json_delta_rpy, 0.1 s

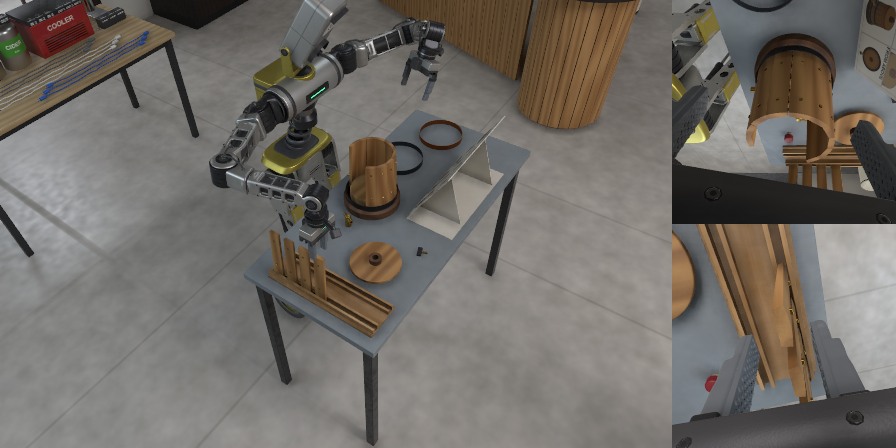R 459 -428 242, 0 -7 -100, 4 -100 7, 41. L 336 263 382, -11 -33 -94, 95 -31 0, 110. Base. Camera 1235 -1187 1499, -46 51 -73, 77 63 -6

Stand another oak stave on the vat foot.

{"right": {"position": {"x": 0.2, "y": -0.5, "z": -5.2}}}
